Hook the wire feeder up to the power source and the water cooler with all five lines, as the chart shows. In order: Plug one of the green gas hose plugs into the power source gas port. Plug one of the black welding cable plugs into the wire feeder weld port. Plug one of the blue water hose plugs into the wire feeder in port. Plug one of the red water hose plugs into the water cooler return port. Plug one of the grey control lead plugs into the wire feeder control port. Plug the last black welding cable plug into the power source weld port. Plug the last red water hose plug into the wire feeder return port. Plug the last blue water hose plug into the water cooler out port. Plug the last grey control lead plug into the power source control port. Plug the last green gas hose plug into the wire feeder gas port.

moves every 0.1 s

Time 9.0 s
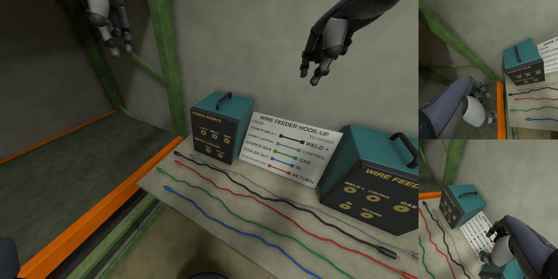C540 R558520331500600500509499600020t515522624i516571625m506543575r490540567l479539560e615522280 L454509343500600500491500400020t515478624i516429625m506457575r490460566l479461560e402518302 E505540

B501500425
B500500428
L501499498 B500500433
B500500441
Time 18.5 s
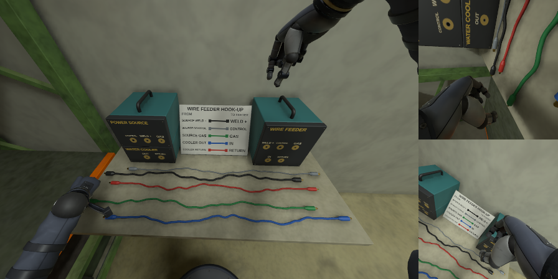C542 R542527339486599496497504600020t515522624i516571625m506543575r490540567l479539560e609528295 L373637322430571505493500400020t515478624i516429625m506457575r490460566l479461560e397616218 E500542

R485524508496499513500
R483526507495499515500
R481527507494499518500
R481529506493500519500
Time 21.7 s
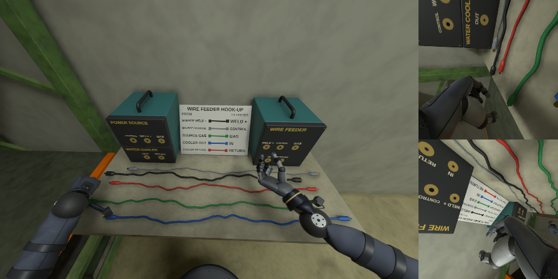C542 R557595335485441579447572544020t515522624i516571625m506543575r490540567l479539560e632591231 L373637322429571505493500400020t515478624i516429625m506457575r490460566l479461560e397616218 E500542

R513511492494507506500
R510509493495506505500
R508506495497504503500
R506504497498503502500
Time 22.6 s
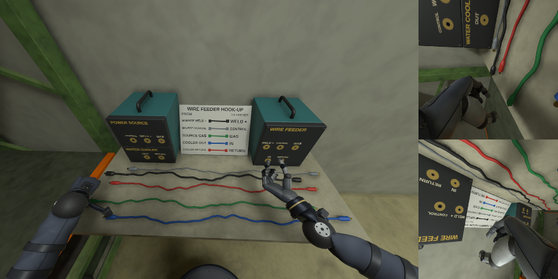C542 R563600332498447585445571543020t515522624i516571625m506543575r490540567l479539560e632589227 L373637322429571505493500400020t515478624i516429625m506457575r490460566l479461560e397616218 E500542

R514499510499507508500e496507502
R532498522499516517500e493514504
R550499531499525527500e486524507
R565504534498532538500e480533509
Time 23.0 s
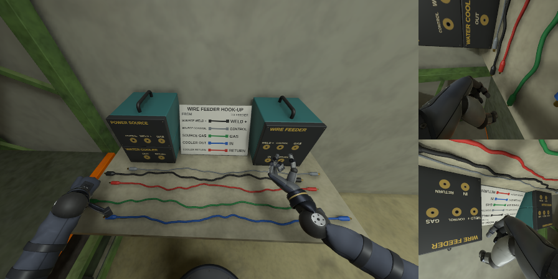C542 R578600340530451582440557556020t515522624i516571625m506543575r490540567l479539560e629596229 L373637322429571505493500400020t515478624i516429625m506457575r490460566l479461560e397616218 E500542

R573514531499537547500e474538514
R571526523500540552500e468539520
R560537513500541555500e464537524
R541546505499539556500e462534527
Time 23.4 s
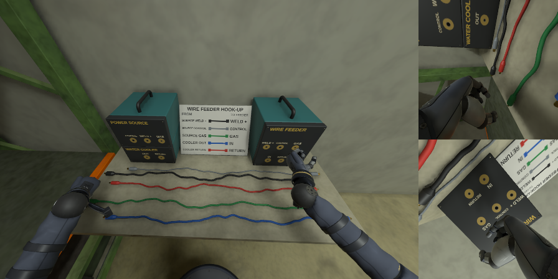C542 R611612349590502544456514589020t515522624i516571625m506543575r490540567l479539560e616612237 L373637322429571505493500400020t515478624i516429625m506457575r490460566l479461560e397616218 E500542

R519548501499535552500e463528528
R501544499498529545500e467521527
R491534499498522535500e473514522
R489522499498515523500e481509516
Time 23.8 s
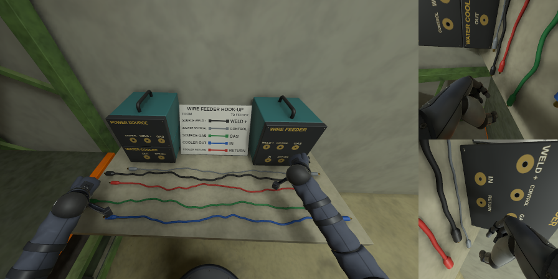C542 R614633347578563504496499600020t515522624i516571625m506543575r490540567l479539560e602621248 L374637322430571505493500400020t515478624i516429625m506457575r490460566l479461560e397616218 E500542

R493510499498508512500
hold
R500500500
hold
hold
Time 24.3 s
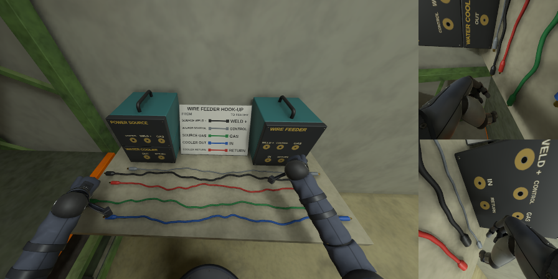C542 R612636347571571497504500600020t515522624i516571625m506543575r490540567l479539560e599622251 L373637322429571505493500400020t515478624i516429625m506457575r490460566l479461560e397616218 E500542

hold
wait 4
R501504499t500498500i499502500 L500504500500499500500t500498500i500501500
R501509499 L500509500t500492499i500507499m500500498r500500499l500500498
R502516499501501500500 L500516499500499500500t500497500i500502500m500500499r499500500l500500499
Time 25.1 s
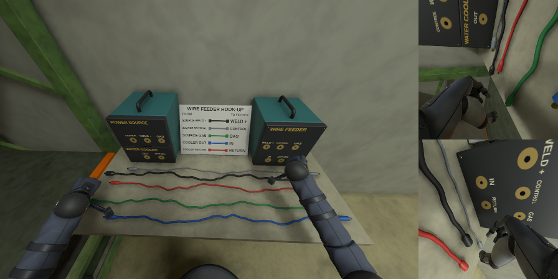C542 R612638347571571497503500600021t515522624i515572625m506543575r490540567l479539560e599623250 L374638322429571504494500400019t515477624i516429625m506457574r490460566l479461560e398617218 E500542

R502521499501502500500 L500521498500498500500t500492499i500507499m500500498r500500499l500500498
R502522499 L501522499t500504501i499497501m500500501r500500501l500500501
R501520500 L500520500500499500500
R500517500 L500517500
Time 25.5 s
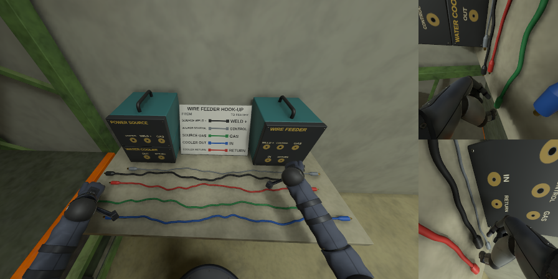C542 R613647347571571497505500600023t515521624i515573625m506543575r490540567l479539560e597624248 L373648322429571502496500400016t515475624i515431626m506457574r490460566l478461559e402619217 E500542

R500514500 L501514500t500502500
R500509500 L500509499
R500505500 L500506500
R500503500
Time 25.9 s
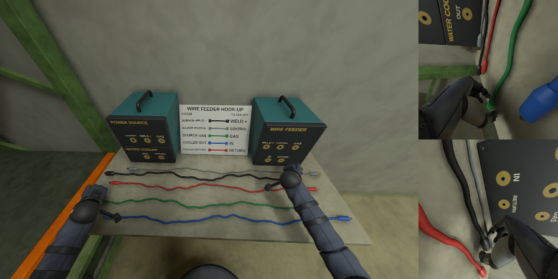C542 R613652347571571497505500600023t515521624i515573625m506543575r490540567l479539560e596625247 L374653322429571502497500400018t515477624i515430626m506457574r490460566l478461560e403620217 E500542

hold
hold
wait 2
Rt500505500i500496500 Lt500491500i501510500
Lt500488500i501512500
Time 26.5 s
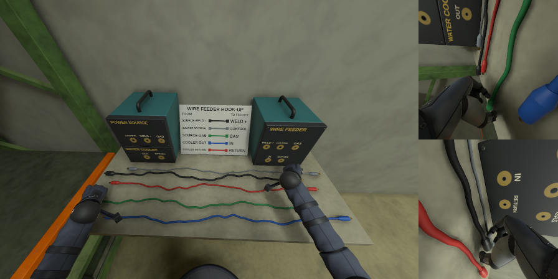C542 R613652347571571497505499600022t515521624i515572625m506543575r490540567l479539560e596625247 L374653322429571502497500400016t515475624i515431626m506457574r490460566l478461560e403620217 E500542

Lt500496500i500505499
Rt500503500i500496500 Lt501487496i502514495m500500498r500500498l501500498
Rt500503500 Lt502477491i504523490m500500497r500500497
Ri500496500 Lt504469486i506529486l501500497
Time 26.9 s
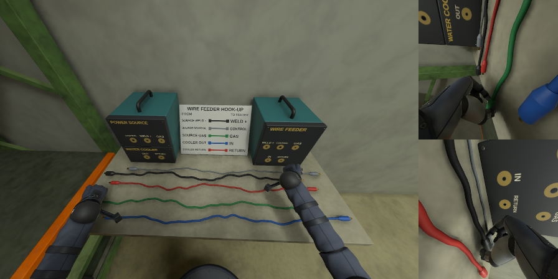C542 R613652347571571497505500600014t515527624i515568625m506543575r490540567l479539560e596625247 L374653322429571502497500400004t515467624i516440625m506456572r490460565l479461558e403620217 E500542

Rt500503500i500496500 Li505529486m500500497r500500497
Rt500503500i500496500 Lm500500497r500500497l501500497
Rt500503500i500496500 Lt503471487m500500497r500500497
Rt500504499i500495499r500500499l500500499 Lm500500497r500500497l500500498
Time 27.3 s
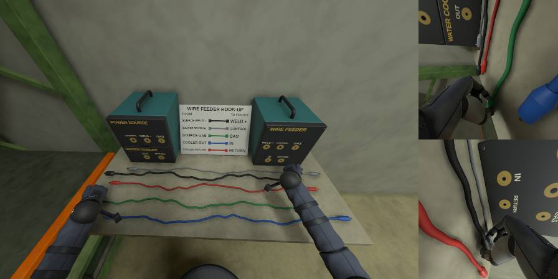C542 R613652347571571497505499600011t515529624i515565626m506543575r490540567l479539560e596625247 L374653322429571502497500400003t515466623i517440625m506456569r490460561l479461555e403620217 E500542

Rt501516495i502484495m500500497r500500497l500500498 Lm500500497r500500497l500500498
Rt503527490i505473489l501500497
R500498500t503530488i505471487m500500497r500500497 L500498500m500500497r500499498l500499498
R499495500499498501500t503531487i506470486m500500497r500500497l501501497 L501494501
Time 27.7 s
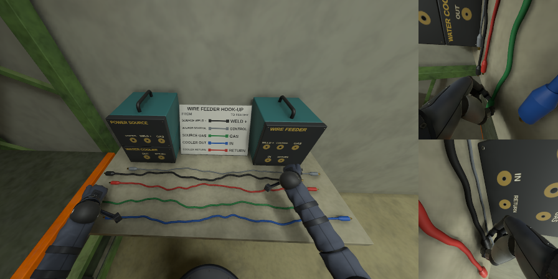C542 R613652346571571497505500600008t515530624i515563625m506543572r490540564l479539557e596625247 L374653322429571502497500400003t515466623i517440625m507456566r491460558l479460553e403620217 E500542

R498490500498495502500m500500497r500500497 L503488502
R497485499497492502500m500500497r500500497l501501498 L507481504500501500500t504472488m500499498r499499499l500499499
R495482499497490502500m500500497r500500497l500500498 L513472505499502500500
R493481499497488503500 L519464504499503499500
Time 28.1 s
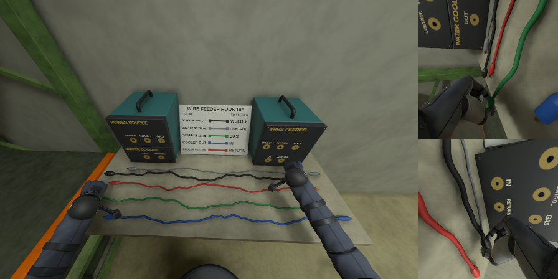C542 R611646347569573502494503600008t515531624i515563625m506544568r490540560l479540554e601622246 L377644323429571503495500400003t515466624i517440625m507455563r490458557l478459551e401620219 E500542

R490482498496486504500m500500497r500501497l500500498 L524460503499504499500r500499499l500499499
R488484498497486503500 L528458503498504499500
R488486498498486503500m500500497r500501498l500501498 L528460505498506499500
R488487499498485503500 L526467507498509498500
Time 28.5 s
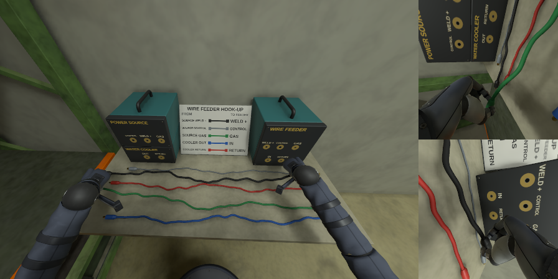C542 R606639346564576513472507596008t515531624i515563625m506544565r490541557l479540552e608618245 L388626325431572507487498401003t515466624i517440625m507455563r490458556l478458551e398619227 E500542

R487487499498485503500 L522475510498512498500
R487488498497485503500m500501499r500501499l500501499 L519482513499515497500
R487488498497485503500 L516486516499517497500
R487487499498485503500 L515489517499518497500
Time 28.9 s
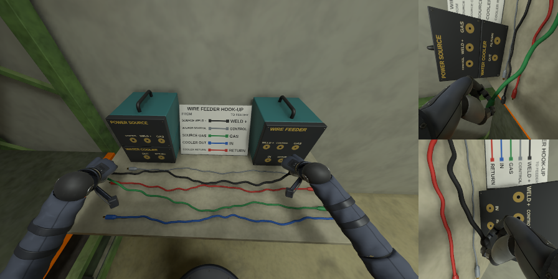C542 R600634346557579524450509586008t515531624i515563625m506544563r490542556l478542551e614612244 L398617331436574520466496406003t515466624i517440625m507455563r490458556l478458551e393615234 E500542

R487487499499486504500 L515491517499518497500t505472487r500499500
R488488499499486504500 L514490517499518497500
R488488499501486505500 L514490517499518497500
R489488499502486506500 L514490517499519497500
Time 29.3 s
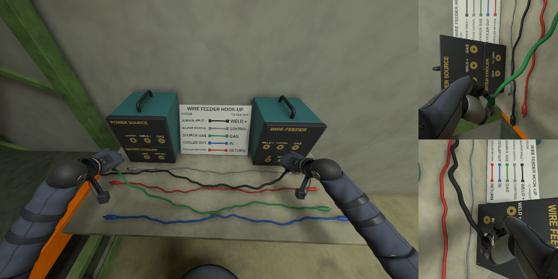C542 R595629346547582533434508575008t515531624i515563625m506545563r490542556l478542551e620607243 L404614338445577533444496417003t515466623i517440625m507455563r490457556l478458551e387610240 E500542

R490489498502486507500 L514490517499519497500
R490489498503487507500 L514491517500518496500
R490490499503487507500 L516493515501517496500
R490490499503487507500 L518494511501517495500
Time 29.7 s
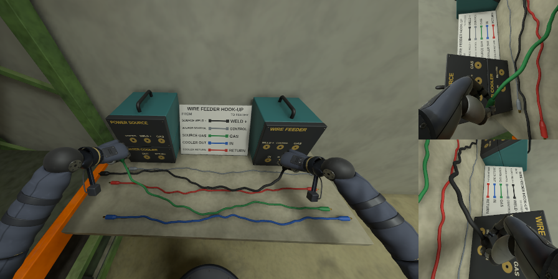C542 R589625346531584545420498560008t515531624i515563625m506545563r490542556l478542551e624602241 L411610346460579546423498436003t516466623i517440625m507455563r490457556l478458551e383605246 E500542

R490489499504487508500 L520497508502517493500
R490489499504487508500 L522499505504516492500
R490490499503487507500 L524501502504515491500
R490490499503487507500 L524502501504515490500
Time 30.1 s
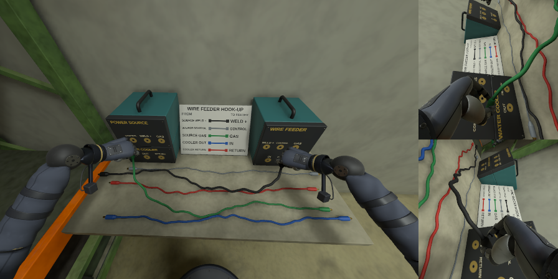C542 R584620346512583554411485542008t515531624i515563625m506545563r490542556l478542551e627599240 L421609350481580557410509458003t515466623i517440625m507455563r490457556l478458551e384605248 E500542

R491491502503487508500 L524503502505515490500e511511502
R492494505503487508500 L524503503505515490500e513512505
R493497507502487509500 L523503505504515490500e513511509
R495499510502488510500 L520503509503515490500
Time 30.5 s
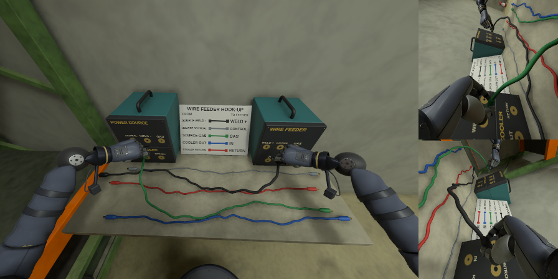C542 R579617348488580559406471521008t515531624i515563625m506545563r490542556l478542551e625601243 L435610352510576564405527483003t515466623i517440625m507455563r490457556l478458551e389610250 E500542

R496501512502489509500 L516503512503514490500
R496502512502490508500 L512503514502512491500
R497501509501492507500 L508502513502509493500
R498500505501495505500 L505501509501505495500
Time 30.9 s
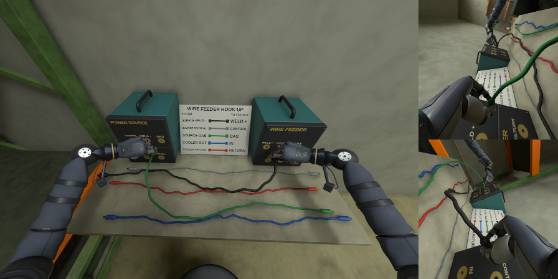C542 R576617353470576558409459506008t515531624i515563625m506545563r490542556l478542551e619606250 L441611357532571563408540502003t515466623i517440625m507455563r490457556l478458551e395613257 E500542

R499500502501497502500 L503500505500503497500
hold
R500499500
hold
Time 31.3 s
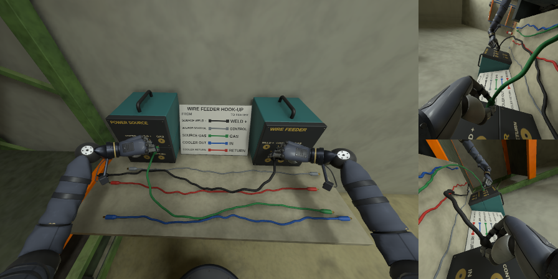C542 R576617354467575558410457503008t515531624i515563625m506545563r490542556l478542551e618606252 L442611359536570562410542504003t515466623i517440625m507455563r490457556l478458551e396613260 E500542

hold
hold
R499500504499499500500 L501500504501499500500
R497501509498498500500 L502501509501498500500
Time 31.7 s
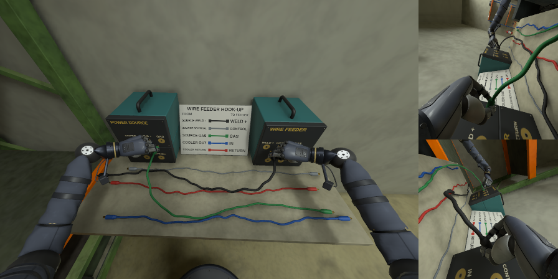C542 R576617355467575557410458503008t515531624i515563625m506545563r490542556l478542551e618606253 L442611359535570563410542504003t515466623i517440625m507455563r490457556l478458551e396613260 E500542

R496501515498497500500 L503502515501497500500t506472487
R497501518498496500500 L504502518502497500500
R498501516 L504501515
R499500512 L502500511
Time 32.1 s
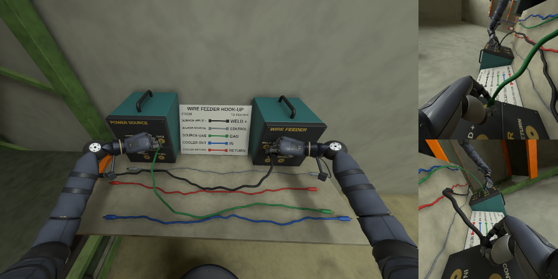C542 R575618360464576554410457500008t515531624i515563625m506545563r490542556l478542551e615605262 L444612365533568565409542502003t517466623i517440625m507455563r490457556l478458551e399613264 E500542

R500499507 L500498507
R500499504 L499499505
R501500503 Lt501472487
hold
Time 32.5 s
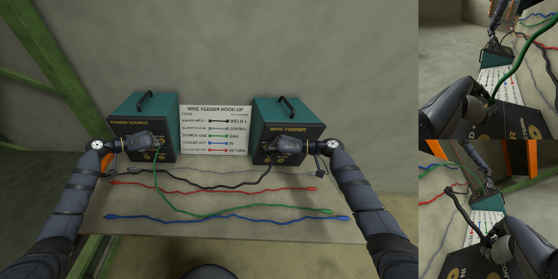C542 R574618364464576554409457500008t516531624i515563625m506545563r490542556l478542551e614605265 L444612368534568565409542502003t520466623i517440625m507455563r490457556l478458551e400613267 E500542

hold
R500500502 L499501504
hold
hold
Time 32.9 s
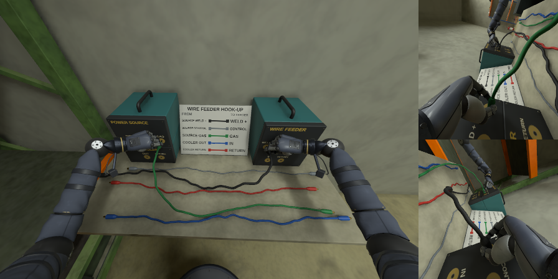C542 R574618364464576554409458500008t516531624i515563625m506545563r490542556l478542551e614605265 L444612368534568565409542502003t520466623i517440625m507455563r490457556l478458551e400613267 E500542

L499501502501499500500t499472488
L499502498502499500500
L499502493504499500500
L500501488505499500500
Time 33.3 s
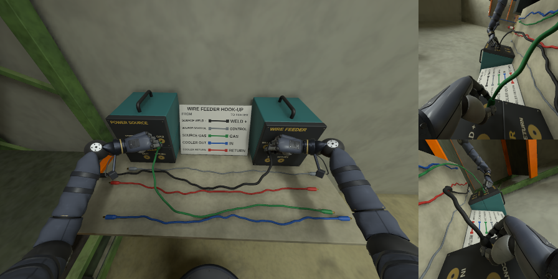C542 R574618364464576554409457500008t516531624i515563625m506545563r490542556l478542551e614605265 L444612366533566568409542503004t516466624i517440625m507455563r490457556l478458551e400614264 E500542

L500501487505500500500
L500501491504500500500
L500501496
L500500499501500500500
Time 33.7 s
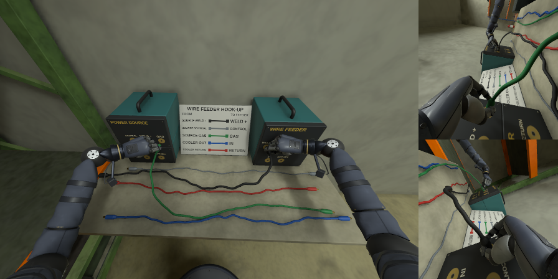C542 R574618364464576554409458500008t516531624i515563625m506545563r490542556l478542551e614605265 L443612363533562571409542505004t515467624i517440625m507455563r490457556l478458551e400616259 E500542

R501500501 Li504528487
hold
hold
hold
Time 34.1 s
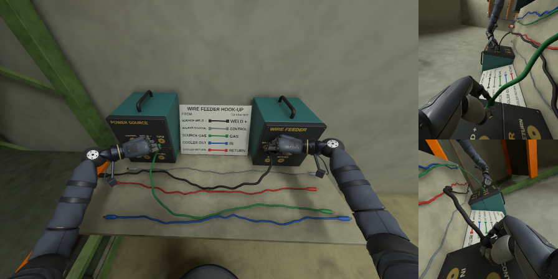C542 R574618364464576554409458500008t516531624i515563625m506545563r490542556l478542551e614605265 L443612363533561572409542505004t515466624i517440625m507455563r490457556l478458551e400616259 E500542

Rt501530487r499501500 L501500502498500500500t505473489i504526488
L501500504497499500500
L501500506496498500500
L502499507496497500500t505474489i505525489
